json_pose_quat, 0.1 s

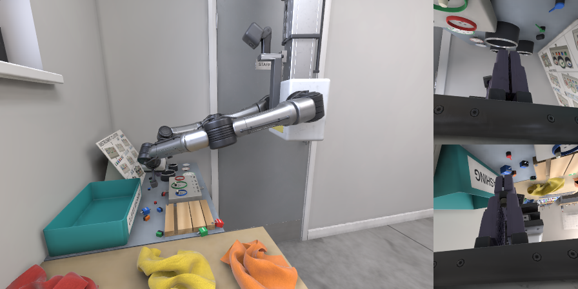R 682 85 990, 0 71 -71, -100 0 0, 7. L 682 115 956, 0 -70 -71, 100 -1 0, 1. Base. Camera 412 1014 1292, -1 -98 -22, -100 1 -1
{"right": {"position": [0.682, 0.085, 0.990], "rotation": [0.270, -0.653, 0.654, 0.270], "gripper": 0.007}, "left": {"position": [0.682, 0.115, 0.956], "rotation": [0.269, 0.656, 0.652, -0.270], "gripper": 0.001}, "base": [0.000, 0.000, 0.000]}

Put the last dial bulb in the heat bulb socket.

{"right": {"rotation": [0.270, -0.653, 0.654, 0.271], "gripper": 0.000}, "left": {"gripper": 0.011}}
